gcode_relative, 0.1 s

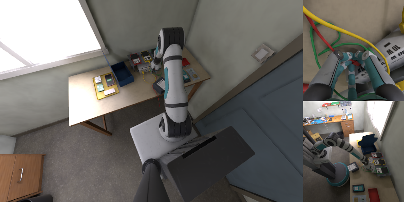R 681 -221 877, 29 -7 -96, 92 -25 30, 14, tips 0 -13 145, 7 -5 143, 13 5 145, -15 10 143, -10 -4 145. Base. Camera -1 157 1666, 42 -21 -89, -44 -90 0

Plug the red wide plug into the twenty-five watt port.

G91 G1 X-2.0 Y-0.4 Z0.0 A0.0 B0.0 C0.0 S0.5
